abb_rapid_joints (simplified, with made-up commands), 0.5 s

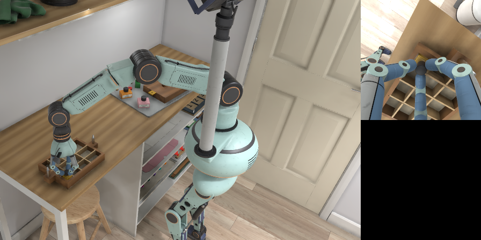R joints -55 62 60 7 58 48, 335 563 71, -15 8 -99, 99 7 -14, 17, tips 0 -17 145, 15 8 145, -15 8 144. Torso joints 321. Base. Camera -457 1204 1115, 37 -71 -60, -83 -54 13
MoveAbsJ [-55.1,61.8,59.5,7.4,57.9,47.5], v10, fine, tool0;
g_MoveTo 17.4;
Set_thumb [0.0,-16.6,144.6];
Set_index [14.9,8.3,144.7];
Set_middle [-14.5,7.8,144.4];
Set_torso [320.9];
Set_base [0.0,0.0,0.0];

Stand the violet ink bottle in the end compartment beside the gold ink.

MoveAbsJ [-50.4,47.8,81.2,7.1,50.4,51.2], v200, fine, tool0;
g_MoveTo 26.9;
Set_thumb [0.0,-20.9,145.6];
Set_index [18.4,10.8,145.7];
Set_middle [-19.3,10.7,145.5];
